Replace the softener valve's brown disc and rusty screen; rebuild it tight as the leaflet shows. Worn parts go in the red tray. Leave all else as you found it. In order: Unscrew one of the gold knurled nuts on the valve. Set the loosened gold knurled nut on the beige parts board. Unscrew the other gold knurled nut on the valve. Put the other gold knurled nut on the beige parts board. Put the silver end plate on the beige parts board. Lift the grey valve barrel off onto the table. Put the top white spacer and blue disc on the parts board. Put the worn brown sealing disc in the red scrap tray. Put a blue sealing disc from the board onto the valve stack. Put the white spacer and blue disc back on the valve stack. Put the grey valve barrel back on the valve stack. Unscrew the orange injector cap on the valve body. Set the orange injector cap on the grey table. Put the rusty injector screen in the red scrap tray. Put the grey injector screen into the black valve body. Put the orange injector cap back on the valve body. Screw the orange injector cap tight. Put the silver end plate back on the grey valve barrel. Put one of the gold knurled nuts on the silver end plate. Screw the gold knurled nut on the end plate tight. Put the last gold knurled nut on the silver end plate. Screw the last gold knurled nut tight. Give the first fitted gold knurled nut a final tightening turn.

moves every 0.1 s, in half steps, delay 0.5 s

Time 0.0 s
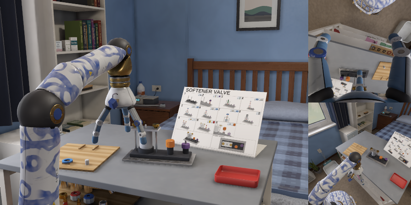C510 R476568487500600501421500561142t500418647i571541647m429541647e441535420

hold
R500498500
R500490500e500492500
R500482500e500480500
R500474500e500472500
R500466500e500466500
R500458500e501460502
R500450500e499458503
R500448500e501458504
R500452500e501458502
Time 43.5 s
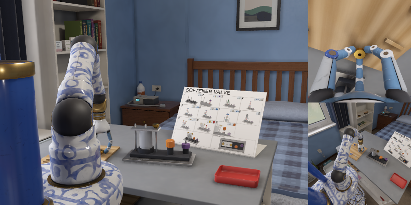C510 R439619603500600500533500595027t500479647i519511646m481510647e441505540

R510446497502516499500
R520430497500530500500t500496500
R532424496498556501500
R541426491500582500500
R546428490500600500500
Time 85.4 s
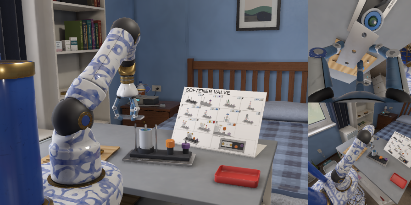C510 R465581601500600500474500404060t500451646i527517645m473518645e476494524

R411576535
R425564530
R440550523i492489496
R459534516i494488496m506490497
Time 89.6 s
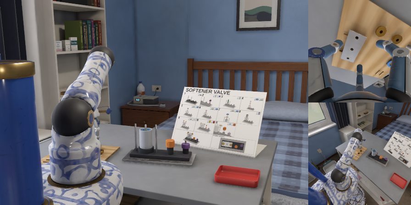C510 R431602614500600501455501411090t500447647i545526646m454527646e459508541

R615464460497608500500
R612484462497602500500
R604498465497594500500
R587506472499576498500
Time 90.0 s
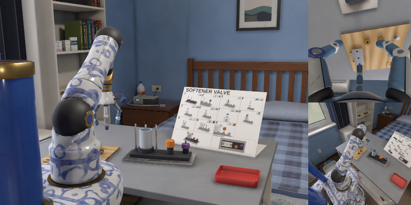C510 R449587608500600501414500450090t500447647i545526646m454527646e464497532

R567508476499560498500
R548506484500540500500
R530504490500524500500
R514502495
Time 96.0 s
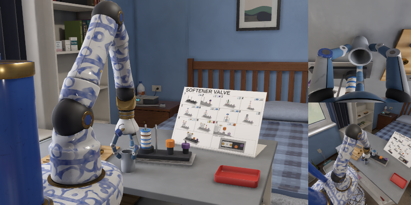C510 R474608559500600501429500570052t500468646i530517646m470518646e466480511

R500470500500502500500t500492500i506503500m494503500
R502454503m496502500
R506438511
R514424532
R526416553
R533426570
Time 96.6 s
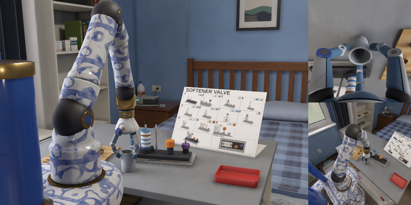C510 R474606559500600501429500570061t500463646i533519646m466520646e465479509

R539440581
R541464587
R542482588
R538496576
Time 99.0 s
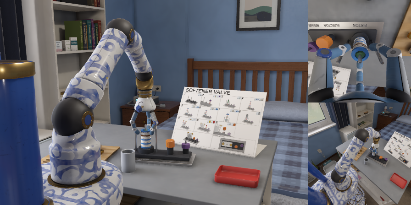C510 R490595594500600501430500571050t500467646i529517646m472517646e474493524

Rt500504500i497498500m499500500
Rt500501500i498499500m502498500
Rt500504498i494497498m507496497
Rt500506498i491495497m511494496
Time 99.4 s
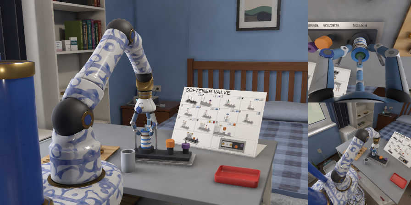C510 R490595594500600501430500571042t500472646i526515646m476515646e474493524

hold
Rt500508497i490494496m511494496
R500498500
R500486500
R500470500
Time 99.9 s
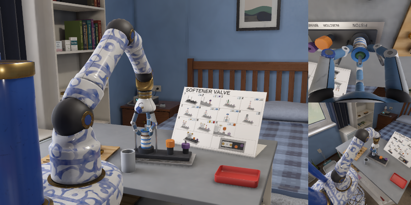C510 R490595594500600501429500571039t500474646i525514646m477513646e474493524

R500454500t500508497i490494496
R499444498
R486442498
R469448496498498501500
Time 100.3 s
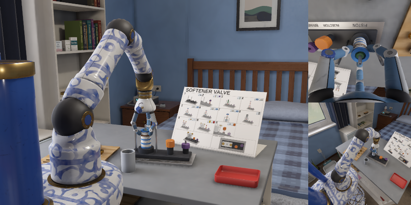C510 R490594594500600501429500571038t500474646i525514646m477513646e474493524

R434466493498496501500
R399486489500494500500
R379506487499490498500
R373522486499488498500
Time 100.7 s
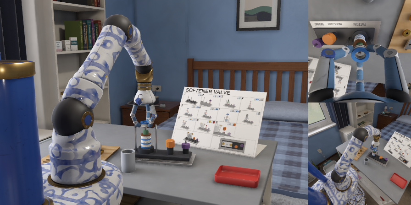C510 R489583594500600501430499571038t500474646i525514646m477514646e472489520

R375534485498484501500
R375542485500482503500
R378548485501478502500
R379550487500476500500
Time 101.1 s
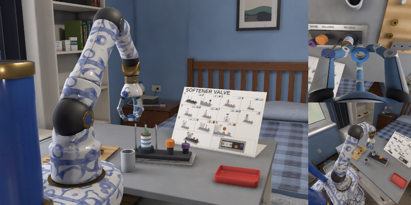C510 R470579591501600501426500567038t500474646i525514646m477514646e463483517

R378548485498474501500
R379548487500474503500
R379550487501476502500
R379550484500480500500
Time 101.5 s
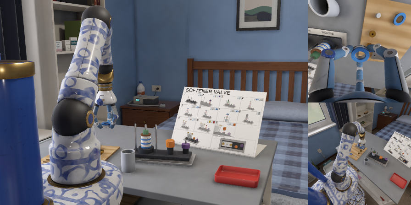C510 R443588589501600501418500557038t500474646i525514646m477514646e454483520

R385546485500482500500
R395542487501484502500
R414536490501488502500
R431528492501492502500
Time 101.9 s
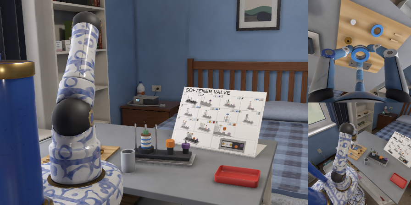C510 R417599586500600500409500541038t500474646i525514646m477514646e444488526

R452518494501494502500
R469512496501496502500
R486506498
hold
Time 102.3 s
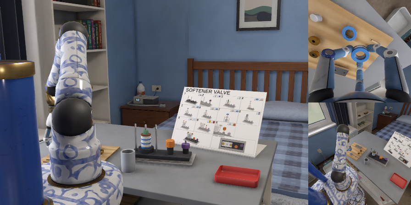C510 R394609583501600500405500530038t500474646i525514646m477514646e432496532

hold
hold
hold
R500510500
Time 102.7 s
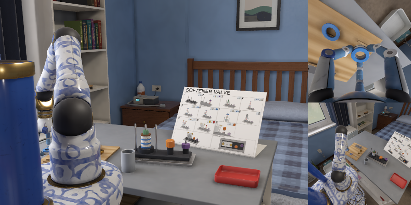C510 R387612582500600501404500527038t500474646i525514646m477514646e428498533

R500520500
R500526500
R500526500
R500522500
R500514500
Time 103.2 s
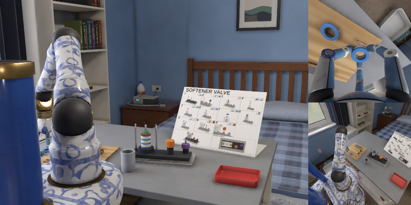C510 R387612582500600501404500527038t500474646i525514646m477514646e428499533

hold
hold
hold
R500500500500498500500t500506498i492496497m508495497
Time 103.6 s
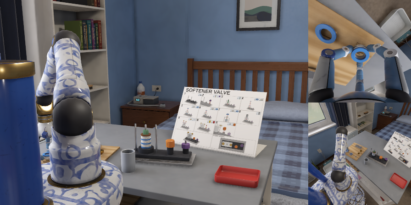C510 R387617583500600501404500527038t500474646i525514646m477514646e426502535

Rt500502499i497498499m503498499
R500500500500498500500t500499500i501500500m499500500
Rt500499500i501501500m499501500
Rt500498500i502501500m498501500
R500498500t500498500i502501500m498501500
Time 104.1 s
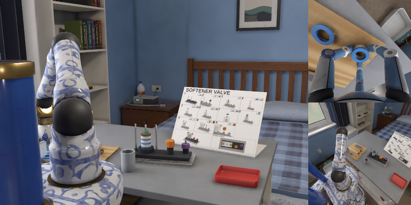C510 R386619583500600501404500527038t500474646i525514646m477514646e426502536

R500484500t500493500i505503500m495503500
R503468500500502500500t500488500i509506500m490506500
R517452502t500487500i510506500m489506500
R535440503500502500500i507504500
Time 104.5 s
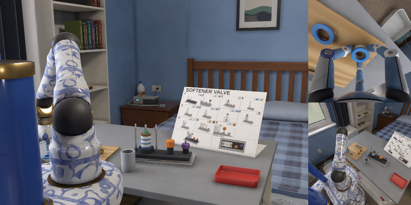C510 R386619583500600501403500525041t500472646i526515646m476514646e426502536

R569438508500506500500
R599442510500508500500
R614448514499510498500
R619450514497512500500
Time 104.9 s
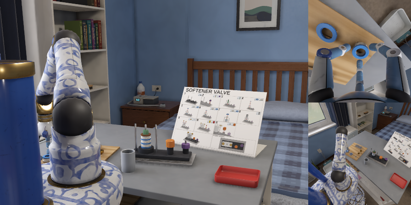C510 R387614583500600501403500526057t500463646i532519646m469518646e427501535

R622452515497514500500
R622454515500518500500
R621454513499522498500
R621454513499524498500
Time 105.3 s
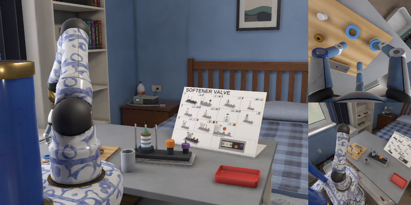C510 R407600585500600501405499532069t500457646i537521646m463521646e440490527

R622454515499524498500
R622456515500524500500
R624464514500524500500
R624474514499522498500
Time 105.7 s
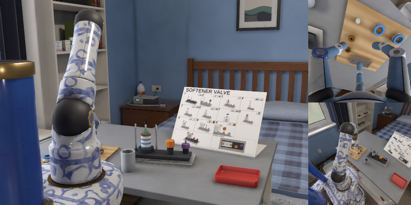C510 R433590588500600501410499544070t500457646i537521646m463521646e452484521

R619488514499518498500
R609502515500514497500
R591508511502512499500
R570508507500510500500
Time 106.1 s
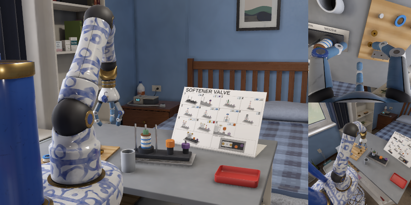C510 R459581591499600501419499559070t500457646i537521646m463521646e461483517

R549508505500506500500
R531506504500504497500
R516502501
hold
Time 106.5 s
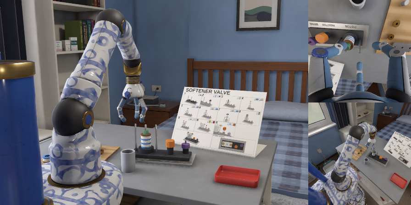C510 R483580593500600500427500568070t500457646i537521646m463521646e469487519

hold
hold
R498512501t500504500i496498500m504498500
R497528500501500502500
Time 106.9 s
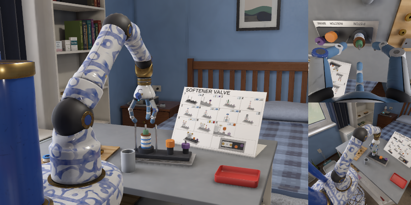C510 R490581594500600500429500570070t500457646i537521646m463521646e472489520

R499546498t500504500i496498500m504498500
R502554499t500504500i496498500m504498500
R500552500t500504500i496498500m504497500
R500542500t500504500i496498500m504497500
R500528500t500504500i496498500m504497500
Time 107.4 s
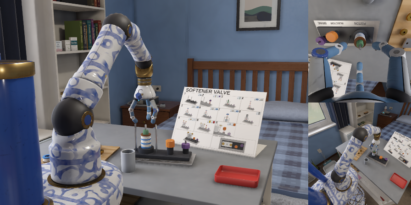C510 R490582594501600500429500570069t500458646i537521646m464521646e472489521

R499518498t500504500i496497500m504498500
Rt500504500m504498500
R502502499t500504500i496498500m504498500
Rt500504500i496498500m504498500
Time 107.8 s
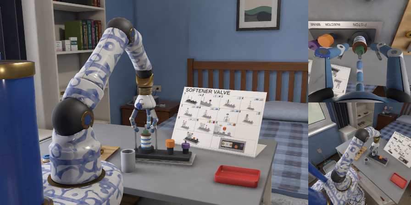C510 R490594594500600500429500570056t500464646i531518646m469518646e474493524

Rt500504500i496498500m504498500
R500500500t500504500i496498500m504498500
Rt500499500i500499500m501500500
Rt500502499i496497498m505497498
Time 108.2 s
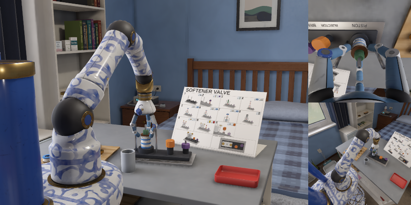C510 R490597594500600501429500570046t500468646i527516646m474515646e475494525

Rt500506498i492495497m509495497
Rt500509497i489494495m511494495
Ri489495496
hold
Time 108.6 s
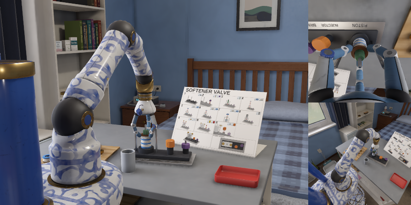C510 R490597594500600501429499570040t500472647i524514647m476514647e475494525

R500498500
R500486500
R500470500m510494496
R499454498
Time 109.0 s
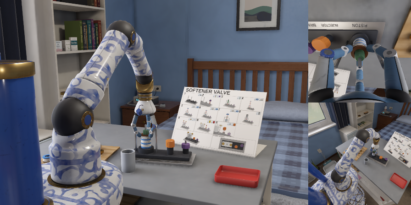C510 R490597594500600501429499570038t500472646i524513646m477513646e475494525

R500444500
R503440498
R511442491
R535456473
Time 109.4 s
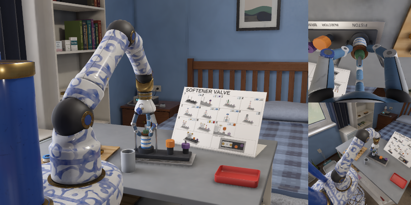C510 R490594594500600501429500570038t500472646i523514646m477513646e474493524

R562472453
R586494434
R600510426
R603526424
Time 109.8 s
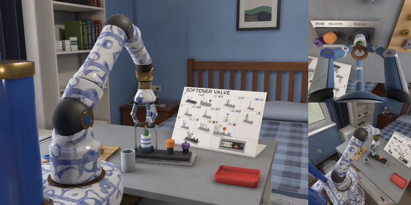C510 R491582593500600501429499571038t500472646i523514646m477513646e473489520

R601536425
R598544425
R597548426
R595550427
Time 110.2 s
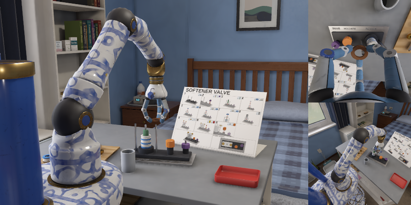C510 R508580580500600501429499570038t500472646i523514646m477513646e478485511

R595550427
R597550426
R598548427
R591546431
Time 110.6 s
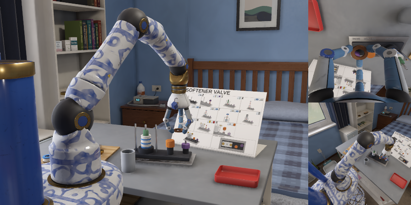C510 R530589564500600501429499570038t500472646i523514646m477513646e488488506

R583542437
R568536448
R554528459
R538520471
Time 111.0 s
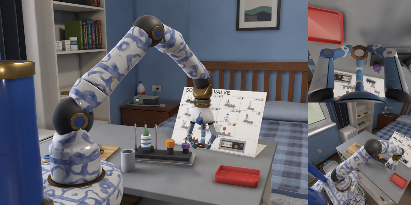C510 R550600548500600501429499570038t500472646i523514646m477513646e500495501

R525512481
R511504491
hold
R499500498500502497500
